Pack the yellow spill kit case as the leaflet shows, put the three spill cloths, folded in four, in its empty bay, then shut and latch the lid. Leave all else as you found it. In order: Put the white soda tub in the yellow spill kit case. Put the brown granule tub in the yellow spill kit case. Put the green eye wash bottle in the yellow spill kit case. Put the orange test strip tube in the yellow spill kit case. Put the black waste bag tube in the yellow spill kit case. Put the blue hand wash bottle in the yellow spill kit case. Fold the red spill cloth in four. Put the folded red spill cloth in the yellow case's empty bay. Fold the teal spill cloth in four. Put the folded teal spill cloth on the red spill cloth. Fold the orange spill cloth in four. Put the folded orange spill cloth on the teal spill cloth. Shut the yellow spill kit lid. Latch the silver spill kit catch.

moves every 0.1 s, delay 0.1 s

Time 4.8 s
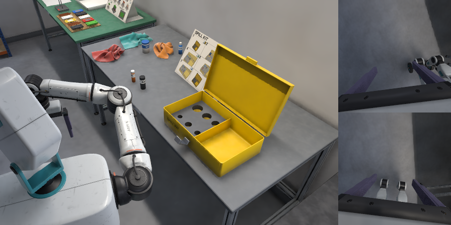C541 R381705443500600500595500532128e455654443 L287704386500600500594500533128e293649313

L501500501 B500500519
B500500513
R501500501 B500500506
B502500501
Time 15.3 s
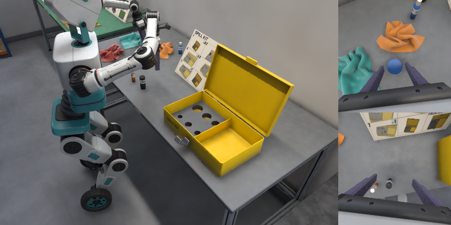C541 R480705593500600500525500403128e474654519 L457730708519598507538500407077e370652693

L503512500
L502505500
hold
L500500500
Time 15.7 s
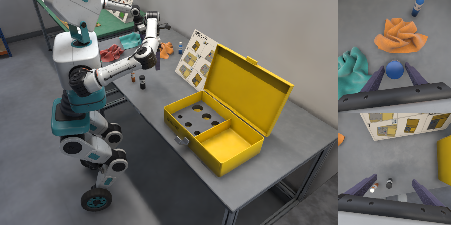C541 R480705593500600500525500403128e474654519 L458736708519598507538500407075e373652693

hold
L500500500500500500492
hold
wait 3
L500500500500500500492
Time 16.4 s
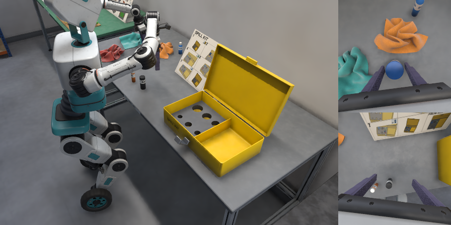C541 R480705593500600500525500403128e474654519 L458736708519598507538500407067e373653693

hold
L500500500500500500492
hold
L500500500500500500492
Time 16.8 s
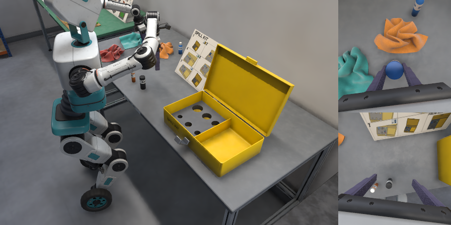C541 R480705593500600500525500403128e474654519 L458736708519598507538500407055e373653693

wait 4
R499500490 L499489500
R497499479 L498477499
R496498468 L498463497
R495498462 L498456495
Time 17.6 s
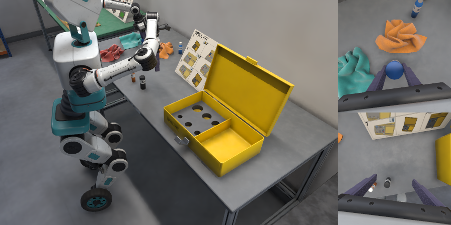C541 R479705588500600500525500403128e475654515 L458731708519598507538500407055e371652693

R495498459e498492458 L501455488
R495498458e494488458 L505460479500501500500
R494497458 L511472469501503500500
R494498458 L516483462500504500500
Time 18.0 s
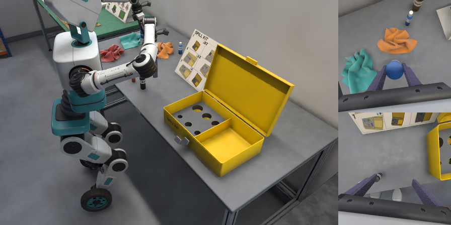C541 R477704571501600501525501403128e474652497 L458713703520598507537500407055e370645690

R495498458 L519490458500504500500
R495498458 L519491457500504500500
R495498458 L519492457500504500500
R494498458 L520492457499505500500
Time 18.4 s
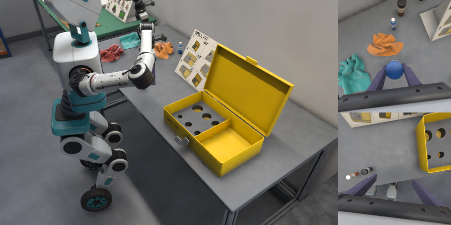C541 R475703553501600501525501403128e471654479 L466707685519598507532501405055e378636685

R494498459e483505464 L520493457499505500500
R495498459 L519492458499504499500e522490486
R495498458 L519492458500504499500e524499492
R495498460 L518492459500504500500e526506497
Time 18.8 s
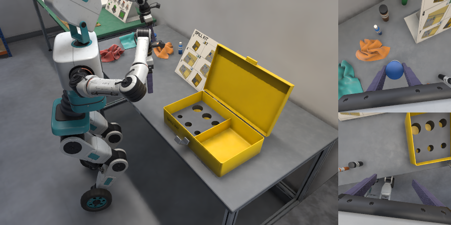C541 R472703532500600501525501403128e461658458 L476704664520598505524500403055e391631678

R496499469 L514494469499503500500e521508499
R497499480 L510496480499502499500e514507500
R498499491 L505498491e506505501
hold
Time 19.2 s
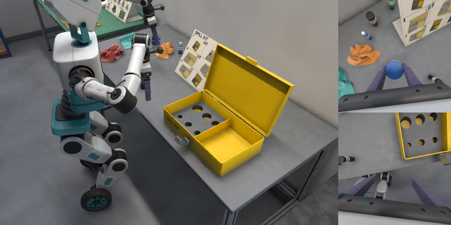C541 R471702520500600501525501403128e456661451 L481702653520598504521500402055e398633677

hold
hold
hold
B501500494
